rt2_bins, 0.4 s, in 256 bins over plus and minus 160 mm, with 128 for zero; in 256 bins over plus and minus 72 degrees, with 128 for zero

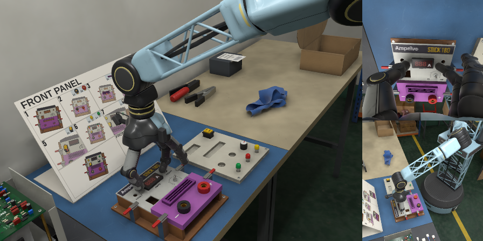R 863 144 74, 0 1 -100, -44 -90 -1, 64, tips 0 -45 176, 30 100 174, 0 43 178, -30 100 174. Camera 592 814 621, 23 -85 -48, -97 -22 -7

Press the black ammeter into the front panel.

0 128 128 132 128 128 128 140 128 129 128 128 138 120 128 128 128 128 138 120
